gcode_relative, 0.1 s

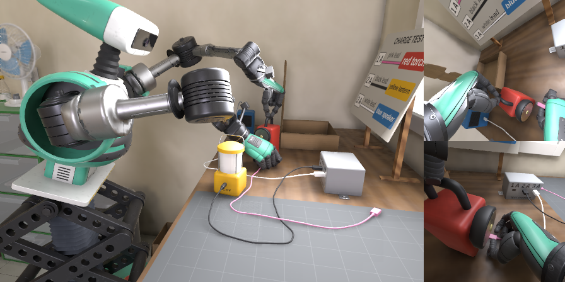R 596 56 -3, 30 40 -87, 78 -62 -2, 7, tips 18 32 106, 18 63 107, 6 43 74, -10 40 66, -21 39 60. L 614 117 156, -4 20 -98, -94 -33 -4, 0, tips 13 -39 124, 16 -54 124, 6 -44 71, -10 -41 63, -21 -39 57. Base. Camera 363 -823 351, 5 95 -29, 100 -6 -1

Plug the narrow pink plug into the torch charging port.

T1 G91 G1 X0.0 Y0.0 Z0.0 A0.0 B0.0 C0.0 S3.5
T1 M100 (thumb) 0.1 1.0 0.1
T1 M100 (index) 0.6 -1.1 -0.4
T2 M100 (ring) 0.0 0.0 0.9
